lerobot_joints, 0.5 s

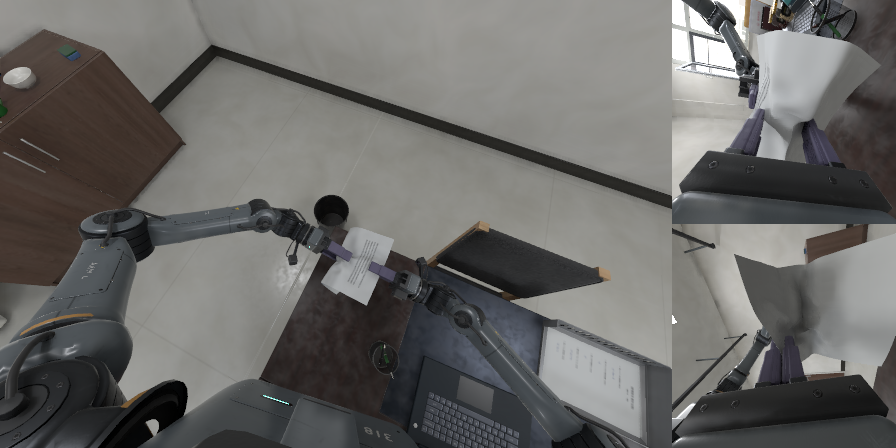R joints 7 48 -51 100 -17 42 -65, 355 -59 1006, 18 98 11, 2 11 -99, 6. L joints 50 46 -90 95 -25 38 124, 369 30 979, -20 -94 -27, 2 27 -96, 54. Torso joints 550. Base. Head 15 69. Camera 214 14 1657, 35 9 -93, 26 -97 0
{"right_j1.pos": 7.0, "right_j2.pos": 48.3, "right_j3.pos": -51.1, "right_j4.pos": 100.4, "right_j5.pos": -17.3, "right_j6.pos": 42.2, "right_j7.pos": -64.8, "right_grip.pos": 6, "left_j1.pos": 49.8, "left_j2.pos": 46.3, "left_j3.pos": -89.9, "left_j4.pos": 94.7, "left_j5.pos": -25.3, "left_j6.pos": 37.9, "left_j7.pos": 124.3, "left_grip.pos": 57, "t1.pos": 550.0, "forward.pos": 0.0, "left.pos": 0.0, "turn_left.pos": 0.0, "pan.pos": 14.9, "tilt.pos": 68.8}

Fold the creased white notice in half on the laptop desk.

{"right_j1.pos": 7.0, "right_j2.pos": 48.3, "right_j3.pos": -51.1, "right_j4.pos": 100.4, "right_j5.pos": -17.3, "right_j6.pos": 42.2, "right_j7.pos": -64.8, "right_grip.pos": 0, "left_j1.pos": 48.9, "left_j2.pos": 46.2, "left_j3.pos": -89.4, "left_j4.pos": 94.1, "left_j5.pos": -24.3, "left_j6.pos": 39.5, "left_j7.pos": 124.0, "left_grip.pos": 47, "t1.pos": 550.0, "forward.pos": 0.0, "left.pos": 0.0, "turn_left.pos": 0.0, "pan.pos": 15.0, "tilt.pos": 68.8}
